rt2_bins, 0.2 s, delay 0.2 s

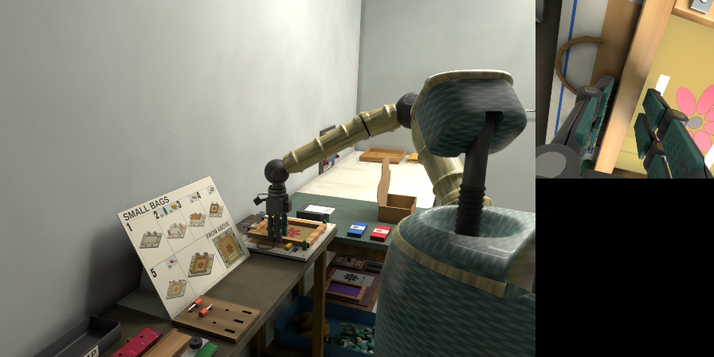R 740 -230 27, -1 0 -100, 31 -95 0, 36. Camera -182 784 595, 67 -70 -25, -72 -69 -1

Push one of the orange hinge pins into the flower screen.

0 128 129 144 128 128 128 173
